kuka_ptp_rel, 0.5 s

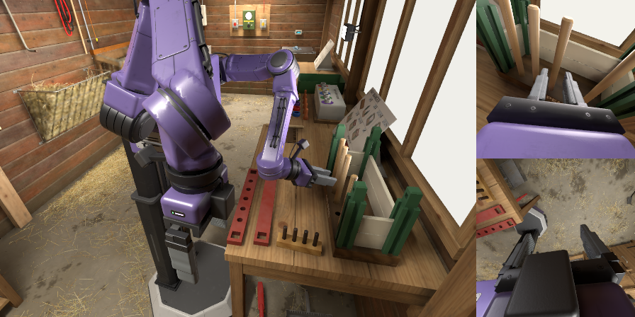R joints 158 -13 -48 115 48 -73 -39, 367 -460 327, 0 0 -100, 0 -100 0, 94. L joints 102 -8 47 93 9 116 102, 551 29 153, 83 44 -34, 46 -89 0, 32. Torso joints 836. Base. Camera 505 -679 638, -30 80 -53, 94 34 -2

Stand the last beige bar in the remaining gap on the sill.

R: PTP_REL {A1 0.00, A2 0.17, A3 -0.13, A4 -0.01, A5 -0.06, A6 0.05, A7 -0.18}
L: PTP_REL {A1 2.57, A2 30.05, A3 1.99, A4 22.49, A5 5.24, A6 -12.74, A7 -2.01}
